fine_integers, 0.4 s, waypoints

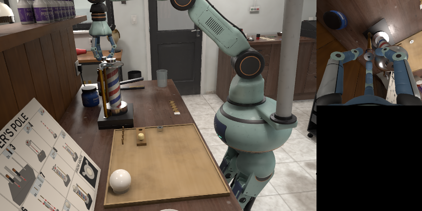R 597 -116 286, 1 0 -100, -46 89 0, 35, tips 0 -26 147, 22 13 146, -22 12 147. Base. Camera 454 982 494, -8 -92 -39, -99 10 -3
59698,-11613,28624,-7343,30462,-27,3500,0,-2579,14652,2158,1285,14631,-2238,1243,14680,0,0,0

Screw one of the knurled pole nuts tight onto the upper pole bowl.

59699,-11635,28353,-17401,26084,-83,3513,0,-2626,14585,2171,1286,14626,-2225,1239,14684,-4,8,0
